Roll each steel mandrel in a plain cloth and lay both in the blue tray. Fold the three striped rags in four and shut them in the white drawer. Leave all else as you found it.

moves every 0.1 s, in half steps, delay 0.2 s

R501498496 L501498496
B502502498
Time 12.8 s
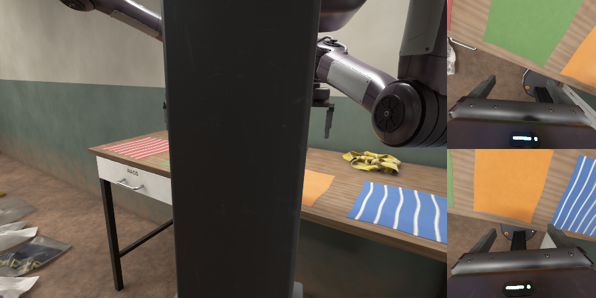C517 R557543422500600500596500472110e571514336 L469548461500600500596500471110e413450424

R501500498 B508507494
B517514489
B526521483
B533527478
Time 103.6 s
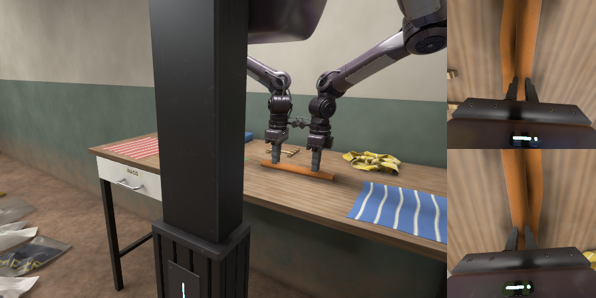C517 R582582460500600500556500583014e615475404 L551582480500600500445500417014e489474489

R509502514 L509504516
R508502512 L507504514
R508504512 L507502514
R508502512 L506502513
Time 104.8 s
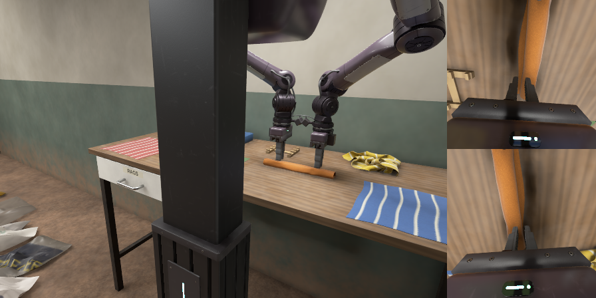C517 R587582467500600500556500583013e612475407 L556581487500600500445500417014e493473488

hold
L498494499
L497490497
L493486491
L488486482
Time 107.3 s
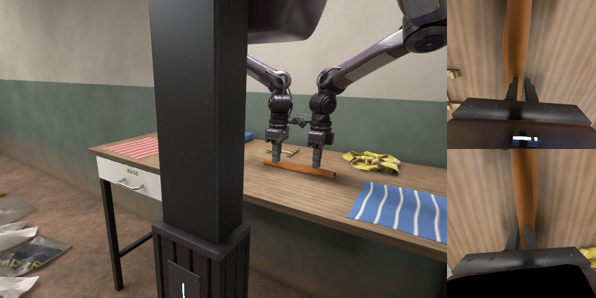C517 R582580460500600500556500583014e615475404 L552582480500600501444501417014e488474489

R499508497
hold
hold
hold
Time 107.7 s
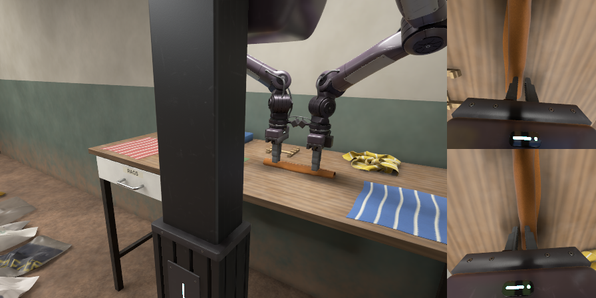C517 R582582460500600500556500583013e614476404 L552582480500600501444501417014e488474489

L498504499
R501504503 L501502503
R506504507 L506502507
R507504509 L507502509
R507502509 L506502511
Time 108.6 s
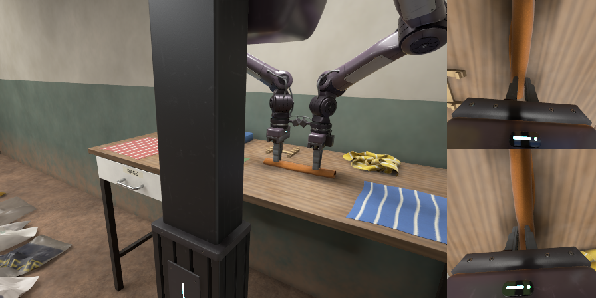C517 R584582463500600500556500583013e613475406 L554582484500600500444500417014e490474489

R507502509 L507500509
R508502507 L505500509
R505500504 L504498506
R500500500 L502498501
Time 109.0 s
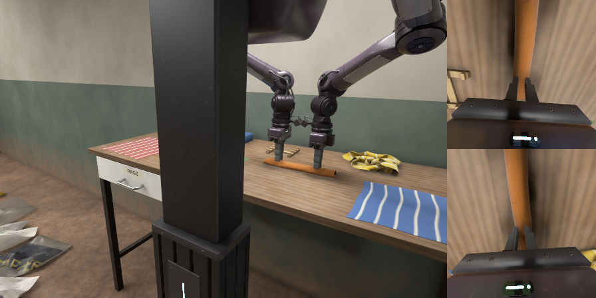C517 R586582466500600500556500583014e612475407 L555582486500600500444500417014e492474488

hold
hold
hold
R499498497 L498496499
R499494497 L498494499
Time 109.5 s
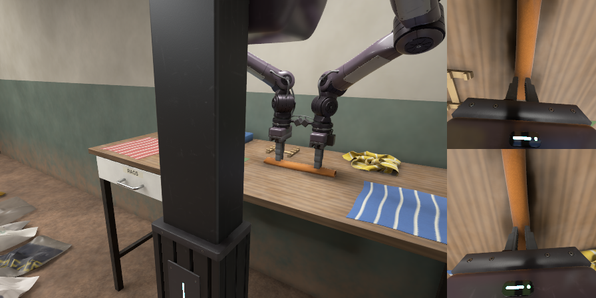C517 R586582466500600500556500583014e612475407 L556582487500600500444500417014e492474488

R499492497500500500505 L499490497501500498504
R499490497 L497488497
R497484497500500500512 L497486497500500500511
R496476494 L496478494
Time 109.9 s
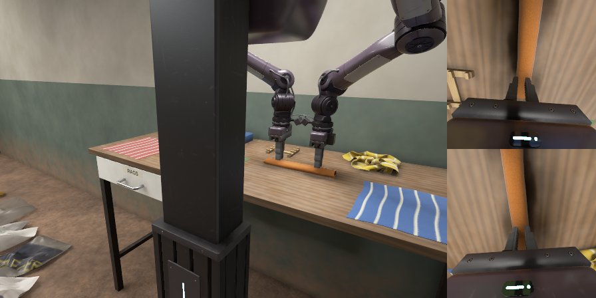C517 R586581466500600499556500583014e613475407 L556580487501600500444501417014e491473489

R497468492500500500519 L495468491500500500518
R497464492 L493462491
R494462493 L493464491
R495470491 L494470493
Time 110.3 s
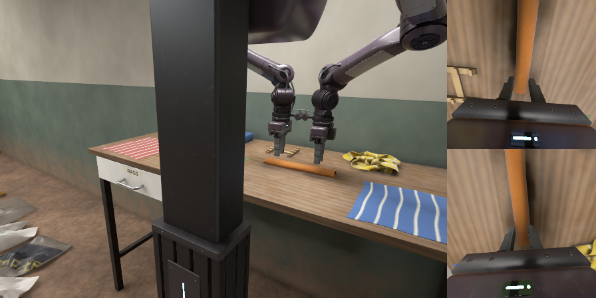C517 R586574465500600500556500583033e615472406 L555574485501600500444501417032e489471491

R496478494 L496478494
R497488497
R499496497 L499496497
hold
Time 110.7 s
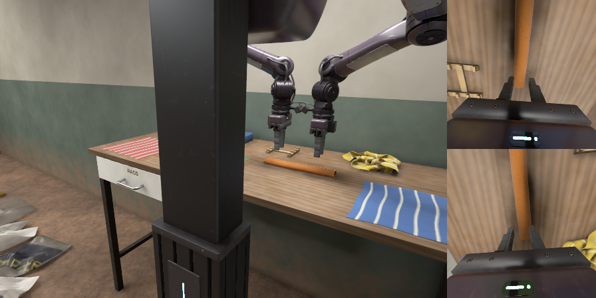C517 R585570464500600500556500583033e617471405 L554569485501600500444501417032e487469492

hold
hold
B500505500
B500513500
B500523500
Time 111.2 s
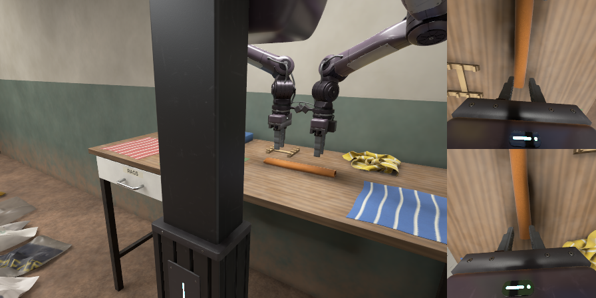C517 R585570464500600499556501583033e617471405 L554569485500600500444501417032e487469493

B500532500
L490500505 B500540500
B500547500
B500552500
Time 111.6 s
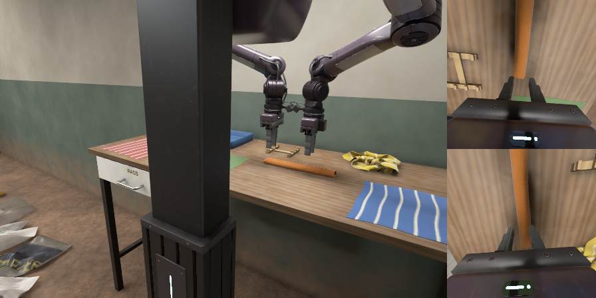C517 R574570471500600499556501583033e605471413 L543569492500600500444501417032e476469500

B500556500
B500559499
B500560499
B500560500
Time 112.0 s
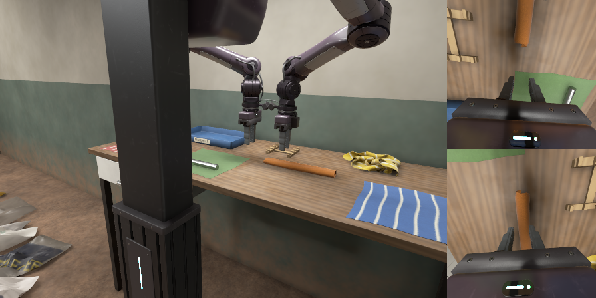C517 R554570485500600499556501583033e585471426 L523569506500600500444501417032e456469513

B500559500
B500556500
B500551500
B500546500
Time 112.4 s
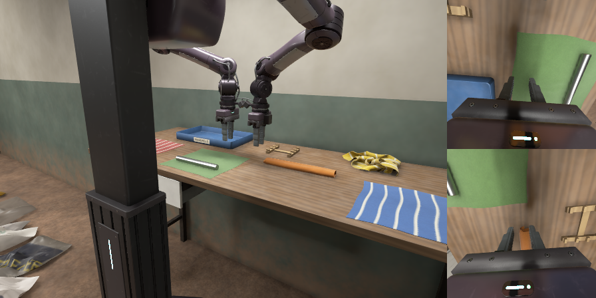C517 R531570500500600499556501583033e564471440 L501570520501600500444501417032e434469528

B500539500
B500531500
B501522500
B501513499
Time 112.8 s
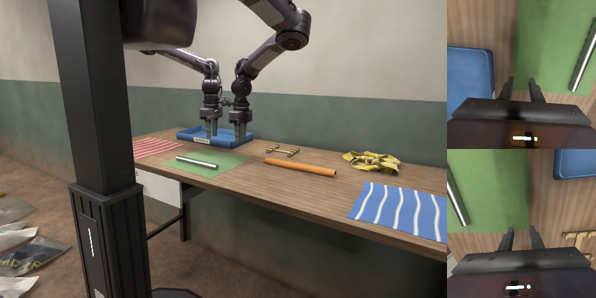C517 R516570510500600499556501583033e549471450 L486570530501600500444501417032e419469538

hold
hold
hold
hold
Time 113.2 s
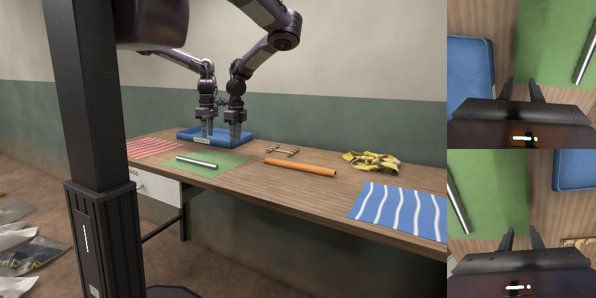C517 R515570512500600499556501583033e547471452 L484570532501600500444500417032e417469540

hold
hold
hold
hold
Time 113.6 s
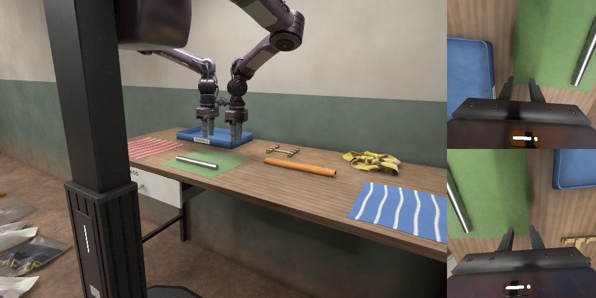C517 R515570511500600499556501583033e546471452 L484569532501600500444501417032e417469540

hold
R494498487 L492498488
R484500474 L484500476
R473502459 L472502461
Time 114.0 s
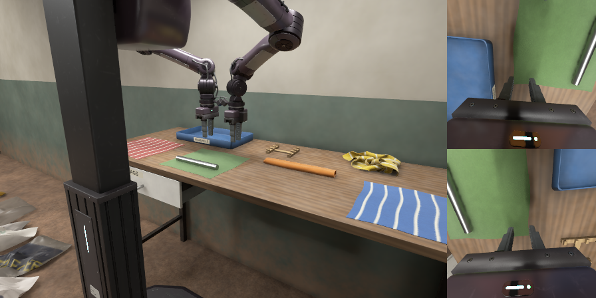C517 R514570511500600499556501583033e547471451 L483569531501600500444500417032e416469540

R463502447 L461502446
R457502436 L453504439
R454502430 L453504434
R455504429 L453504434
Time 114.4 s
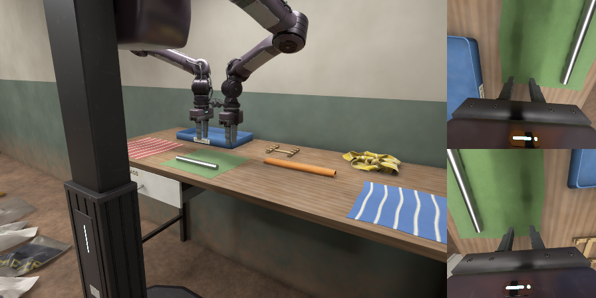C517 R507570500500600500556500583033e549473446 L476570521501600500444501417032e410471540

R456506431 L453504434
R456506431e504510480 L452506432e484510496
R456504431e503510482 L451506433499500502500
R454504430e501514481 L453504434
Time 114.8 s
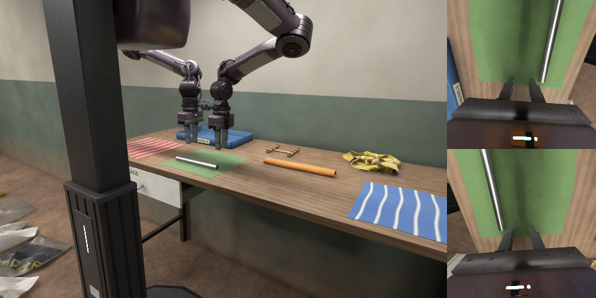C517 R497572485500600500556500583033e550476440 L466571506501600501444501417032e405474539

R455506433502500501500e498516482 L455506435
R460514439 L457514440
R465522447 L464524449
R474532462 L473534464
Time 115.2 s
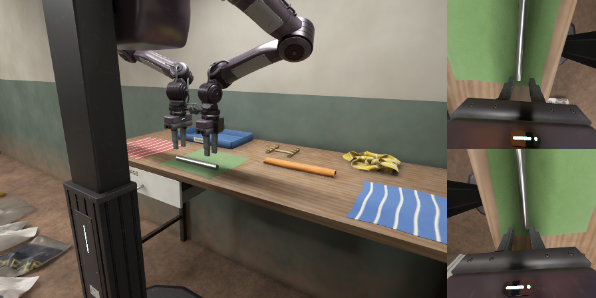C517 R488573471500600501556500583033e550480436 L456573493500600500444500417032e402478537

R484538476 L485538479
R494536489 L493536491
R498530495 L497530497
R500522500 L499520497
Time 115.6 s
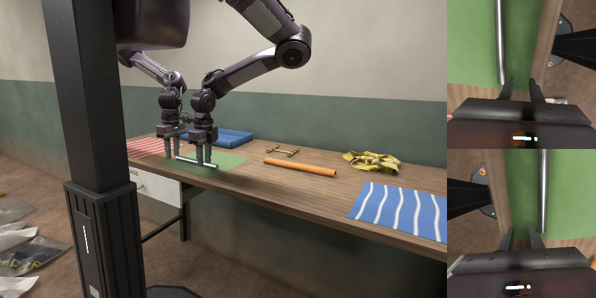C517 R484581465500600500556500583033e548484434 L452581487500600500444500417032e401483535

R498512499 L499512497
R499506497 L499506497
hold
hold
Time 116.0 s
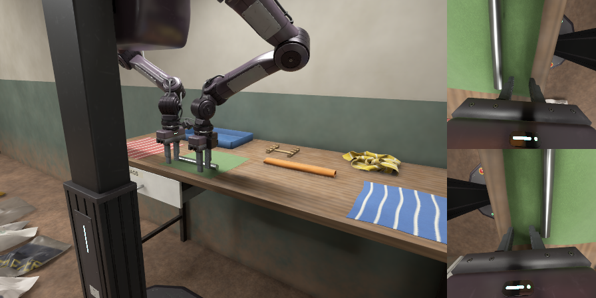C517 R484585465500600500556500583033e547485433 L452585487500600500444500417032e401484534

hold
R498502499 L500502500
R498506499 L500506500
R498508499 L498508499
R498508499 L498506499
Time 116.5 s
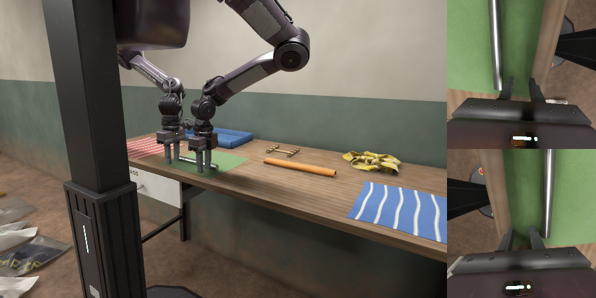C517 R484585465500600500556500583033e547485433 L452586487500600500444500417032e401484534

L499504502
R498502499 L500502500
R498502499 L498502499
R499502497
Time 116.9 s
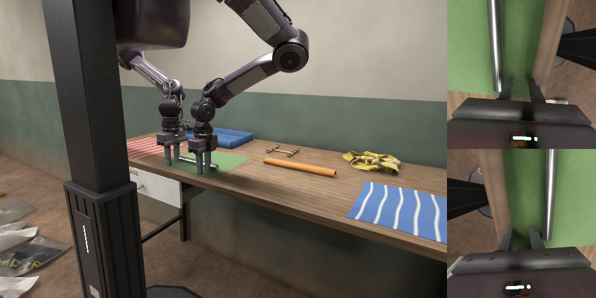C517 R484587465500600500556500583033e546486434 L452587488500600500444500417032e401484533

R499502497
R499502497 L500500500
R498504499 L500502500
R498504499
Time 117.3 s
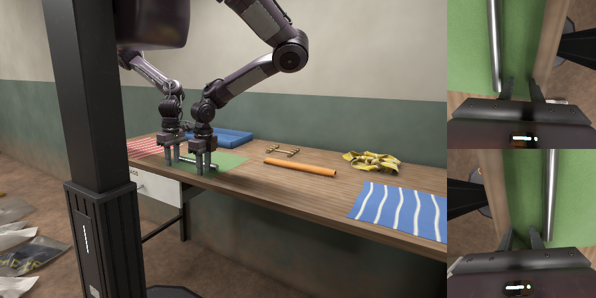C517 R484587465500600500556500583032e546486433 L452587488500600500444500417032e401484533

R498506499
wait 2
R499504497500500500495 L499500497500498500496
hold
L498502499
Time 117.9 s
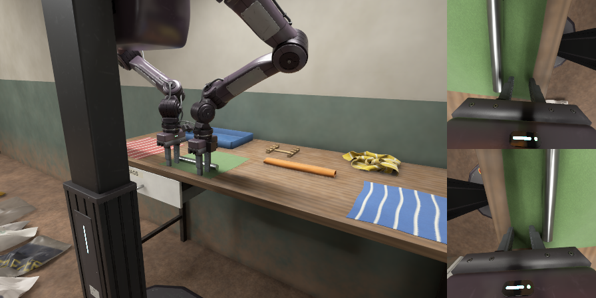C517 R484587465500600500556500583032e546486434 L452587488500600500445500417032e401484533

hold
R501502498
hold
R500504500500500500496 L500502500500500500496
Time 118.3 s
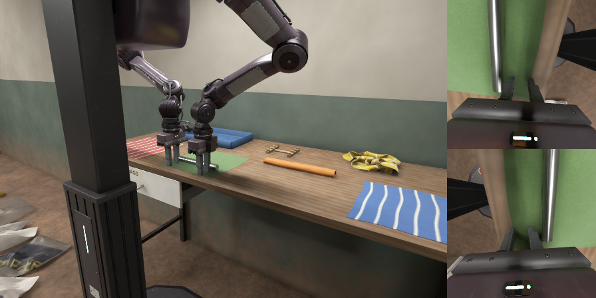C517 R484587465500600500556500583028e546486434 L452587488500600500445500417028e401484533

R502504501
R501504503500500500496 L501502503500500500496
R503504503 L503502503
R503504503501500498495 L502502505500500500495
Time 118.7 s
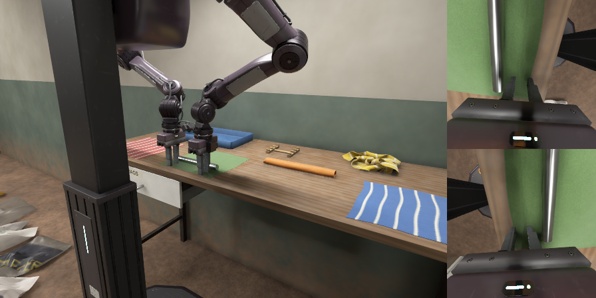C517 R484587465500600500556500583020e546486434 L452587488500600500445500417020e401484533

R505502504 L502502505
R503502503500500500496 L500502504501500498496
R503504503 L500502504
R503504503500500500497 L501504503502500501497
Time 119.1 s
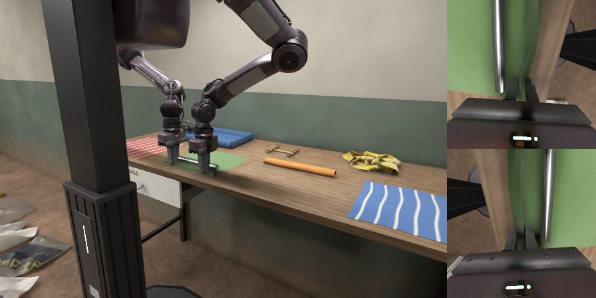C517 R485587466500600500556500583012e546486434 L453587489500600500445500417012e401484534

R505504504 L503502503
R505504504501500498497 L502502505500500500497
R505504504 L502504505
R503504503 L500504504
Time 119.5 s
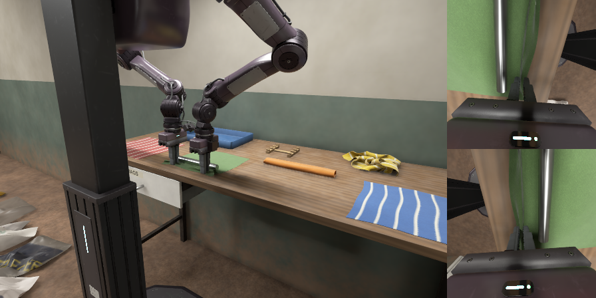C517 R485587467500600500555500583006e546486434 L453587490500600500444500417002e401484534

R505504504 L500504504
R505504504 L502504505
R505504504500500500490 L502504505
R505504504 L502504505
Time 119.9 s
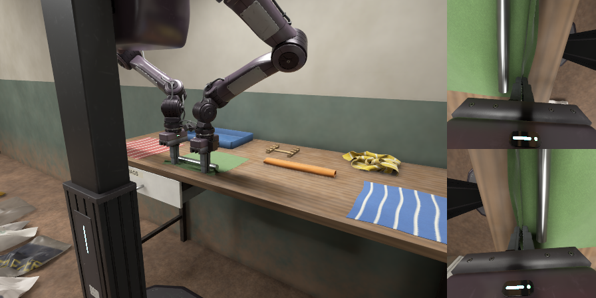C517 R485587467500600500555500583006e546486435 L454587490500600500445500417002e401484534

hold
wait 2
R503500499 L497500501
R504496501 L499496502
R503490503 L501490503
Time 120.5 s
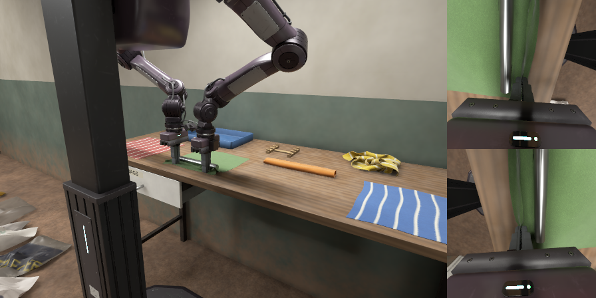C517 R486587468500600500555500583002e546485435 L454587491500600500445500417002e402484534

R502484501500502500500 L501486503
R502482501 L501484503499500502500
R503482503497500501500 L503482503497500503500
R506484507494500504500 L504484506494502504500
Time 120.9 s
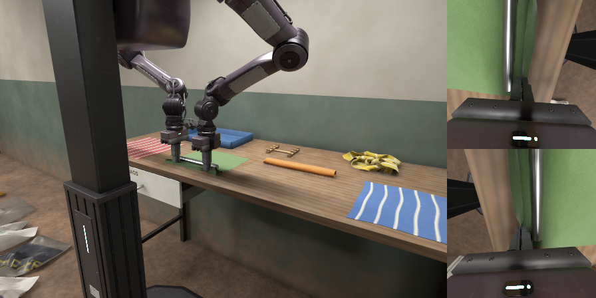C517 R487585469500600500556500583002e547484435 L455585492500600500445500417002e401483535

R506486511491500507500 L505486509491500505500
R508488512486500507500 L507488509488500508500
R508490512483500510500 L508490512485500511500
R508492512482500512500 L508492512482500512500
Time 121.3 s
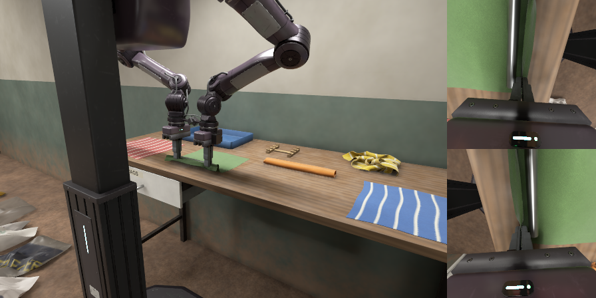C517 R488582471496600494556507583002e548483437 L456582493496600494445493417002e403481536

R510496513482500512500 L508494512482500512500
R510498513483500510500 L508498512482500512500
R510498513483500510500 L506500511482500512500
R510498513483500510500 L506498511485500511500
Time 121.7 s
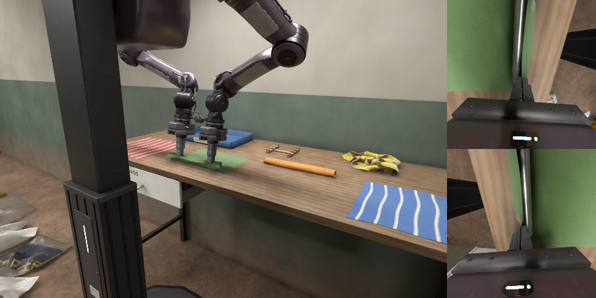C517 R490581474487597481555523581002e546482441 L458580496487597481446477419002e407480536

R509500514485500511500 L506498511485500511500
R509500514487500510500e485492533 L508500512486500509500e538492496
R508500512488500508500e484488535 L509502514488500508500e537488498
R508500512491500505500e485488533 L509502514493500506500e536490497
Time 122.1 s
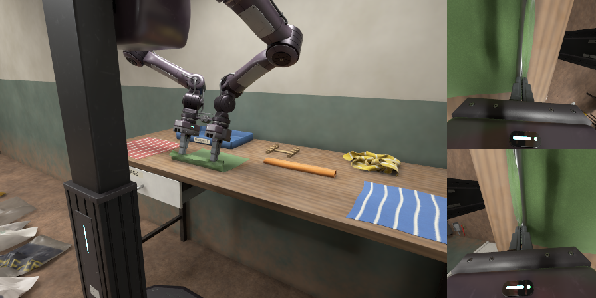C517 R493581478479593469552537577002e543481446 L460581499479593469449462423002e413480535

R510502513492500503500e484490530 L509500514494500504500e534490496
R510502513494500504500e485490528 L509502514494500504500e532490495
R508502512497500503500e486492525 L509504514497500503500e530492495
R506504511497500501500e487492521 L508504512e526494495
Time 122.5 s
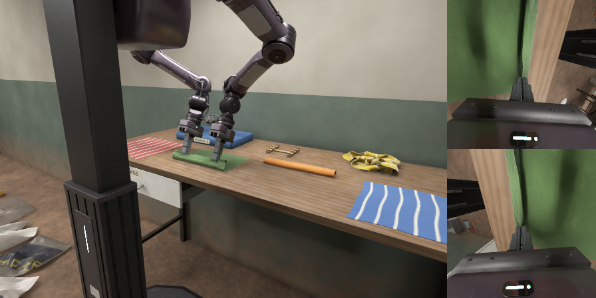C517 R495581481475589463550545574002e540479452 L462581503475589463450455426002e420477534

R507506509e486492520 L507506509e521494495
R506506507e489492517 L503506508500500500500
R503504503e491496512 L500502504
Re494496509
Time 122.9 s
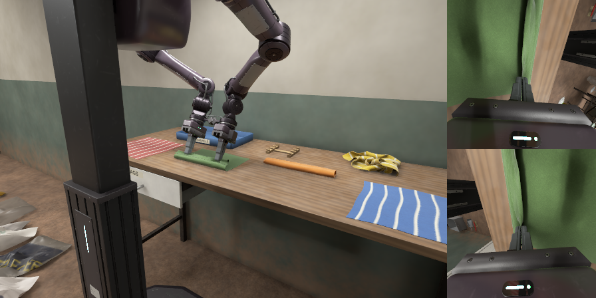C517 R497582484474588461550547573002e538477456 L464582505474589462451454426002e424476534

L499500497
hold
hold
R499500497500500500510 L500498500500500500506
